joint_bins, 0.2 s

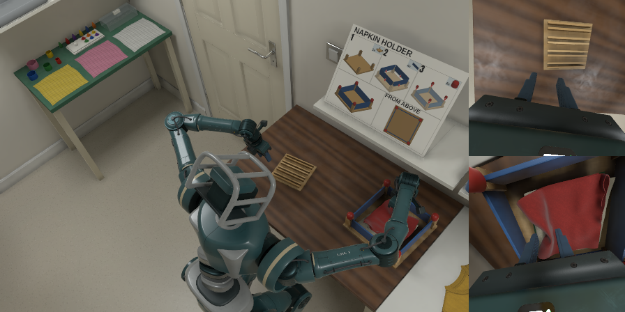R joints 98 40 -104 64 -81 85 116, 580 -317 835, -1 0 -100, -100 7 1, 34. L joints 117 66 -107 127 -83 77 -119, 395 231 902, 21 -13 -97, 1 -99 13, 40. Torso joints 265. Base. Camera -318 -656 2369, 33 53 -78, 73 -67 -14

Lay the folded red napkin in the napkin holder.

127 124 129 121 129 128 124 99 128 128 128 128 128 128 128 92 128 128 128 128
